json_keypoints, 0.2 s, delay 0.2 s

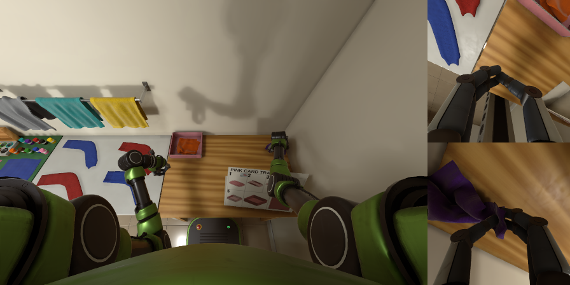R 625 -424 74, 2 1 -100, -71 70 0, 1, tips 0 -7 142, 12 10 145, -12 11 145. L 396 282 222, 5 2 -100, 42 -91 0, 0, tips 0 4 144, 12 -4 146, -12 -4 146. Base. Head 0 57. Camera 103 0 981, 54 0 -84, 0 -100 0
{"right": {"points": [622.9, -425.8, 194.4, 632.2, -431.6, 74.5, 617.2, -416.8, 74.4], "thumb": [0.0, -7.5, 142.0], "index": [11.5, 10.1, 144.5], "middle": [-11.5, 11.5, 144.6]}, "left": {"points": [390.1, 278.6, 341.6, 399.9, 272.5, 221.7, 391.6, 290.6, 221.8], "thumb": [0.0, 3.6, 143.9], "index": [11.5, -4.4, 146.3], "middle": [-11.5, -4.4, 146.3]}, "base": [0.0, 0.0, 0.000], "head": [-0.001, 1.002]}

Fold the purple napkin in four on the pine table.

{"right": {"points": [614.8, -400.8, 259.6, 628.2, -402.5, 139.9, 615.4, -387.2, 139.9], "thumb": [0.0, 4.6, 136.4], "index": [11.5, -1.8, 139.6], "middle": [-11.5, -1.5, 140.6]}, "left": {"points": [390.5, 278.4, 341.4, 400.3, 272.2, 221.6, 391.9, 290.4, 221.6], "thumb": [0.0, 3.1, 143.6], "index": [11.5, -3.5, 145.9], "middle": [-11.5, -4.1, 145.6]}, "base": [-0.2, 0.2, 0.000]}
